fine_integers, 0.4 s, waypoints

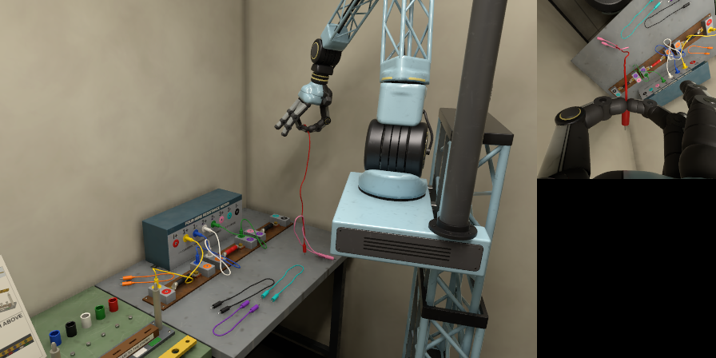R 362 -448 506, 19 -4 -98, 83 53 14, 0, tips 0 -11 159, 30 96 176, 0 9 162, -30 104 173. Base. Camera 78 1042 832, 26 -91 -32, -96 -28 1
36216,-44786,50610,14307,25826,859,0,0,-1109,15885,3034,9574,17579,0,873,16150,-3034,10374,17296,0,0,0

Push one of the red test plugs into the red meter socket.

41778,-46731,51714,14309,25828,862,0,0,1075,14242,3034,9534,17597,0,-2519,13304,-3034,10852,16962,12,0,2
